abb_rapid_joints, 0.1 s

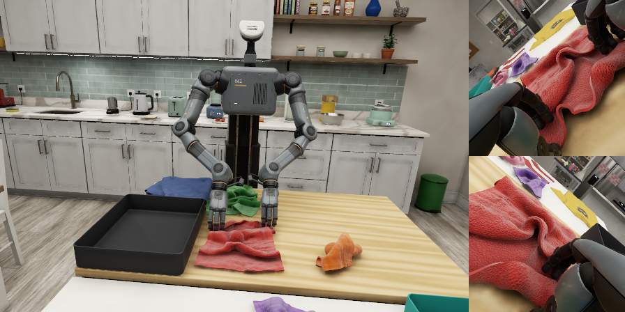R joints 23 30 -54 74 -3 -49 75, 602 -173 798, 5 -1 -100, 98 -18 5, 56, tips 17 10 124, 27 83 125, 6 83 124, -16 83 121. L joints 29 18 -64 69 -8 -44 70, 589 12 802, 11 0 -99, -98 18 -11, 31, tips 17 -23 123, 26 -70 124, 6 -71 124, -15 -71 121. Torso joints 790. Base. Camera 1638 -246 1388, -95 11 -28, 10 99 3
T_ROB_R: MoveAbsJ [22.7,29.6,-54.0,74.3,-3.1,-49.4,75.1], vmax, fine, tool0;
T_ROB_R: g_MoveTo 55.9;
T_ROB_R: Set_thumb [17.1,10.4,123.6];
T_ROB_R: Set_index [26.8,82.7,124.9];
T_ROB_R: Set_middle [5.6,82.9,124.4];
T_ROB_R: Set_ring [-15.8,82.7,121.1];
T_ROB_L: MoveAbsJ [28.7,18.1,-63.8,68.8,-8.5,-44.0,69.9], vmax, fine, tool0;
T_ROB_L: g_MoveTo 30.9;
T_ROB_L: Set_thumb [16.7,-23.1,123.4];
T_ROB_L: Set_index [25.7,-70.5,124.4];
T_ROB_L: Set_middle [5.6,-70.6,124.4];
T_ROB_L: Set_ring [-14.7,-71.0,120.9];
Set_torso [790.3];
Set_base [0.0,0.0,0.0];

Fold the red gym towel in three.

T_ROB_R: MoveAbsJ [22.7,29.4,-54.1,73.7,-3.4,-49.1,75.3], vmax, fine, tool0;
T_ROB_R: g_MoveTo 55.8;
T_ROB_R: Set_thumb [16.8,11.1,123.6];
T_ROB_R: Set_index [26.8,83.5,124.9];
T_ROB_R: Set_middle [5.6,82.4,124.5];
T_ROB_R: Set_ring [-15.7,82.5,121.1];
T_ROB_L: MoveAbsJ [28.8,17.8,-63.9,68.1,-8.6,-43.6,70.0], vmax, fine, tool0;
T_ROB_L: g_MoveTo 31.1;
T_ROB_L: Set_thumb [16.6,-23.3,123.5];
T_ROB_L: Set_index [25.5,-70.3,124.2];
T_ROB_L: Set_middle [5.6,-71.1,124.4];
T_ROB_L: Set_ring [-15.1,-70.9,120.9];
Set_base [0.1,0.0,0.0];
